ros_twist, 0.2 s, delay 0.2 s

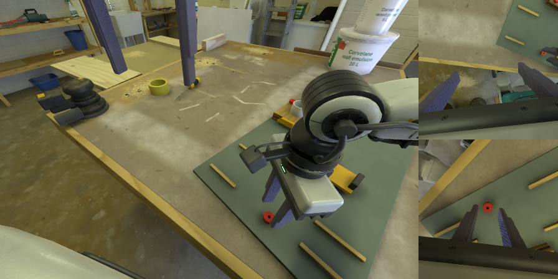R 337 -50 944, 0 0 -100, 91 41 0, 43. L 385 215 1190, 0 0 -100, 0 -100 0, 128. Base. Camera 148 28 1300, 68 24 -69, 33 -94 0

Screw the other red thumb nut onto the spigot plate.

right_twist: {linear: {x: 0.001, y: -0.005, z: -0.047}, angular: {x: 0.00, y: 0.00, z: 0.09}}
right_gripper: {position: 0.043}
left_twist: {linear: {x: 0.000, y: 0.000, z: 0.000}, angular: {x: 0.00, y: 0.00, z: 0.00}}
left_gripper: {position: 0.128}
cmd_vel: {linear: {x: 0.000, y: 0.000}, angular: {z: 0.00}}
